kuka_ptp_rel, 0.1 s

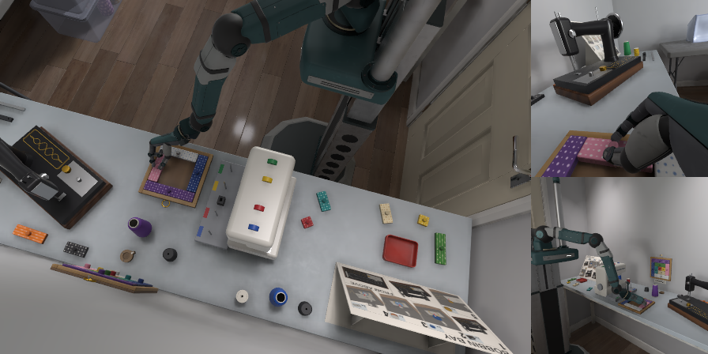R joints -40 92 73 -43 63, 544 454 34, 6 75 -65, 100 -10 -1, 4, tips 16 32 124, 16 57 125, 7 44 68. Torso joints 838. Base. Camera 104 769 1141, 5 -33 -94, -96 -28 5

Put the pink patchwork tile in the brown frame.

PTP_REL {A1 0.03, A2 0.31, A3 -0.45, A4 -0.22, A5 -0.26}
GRIP(0.0)
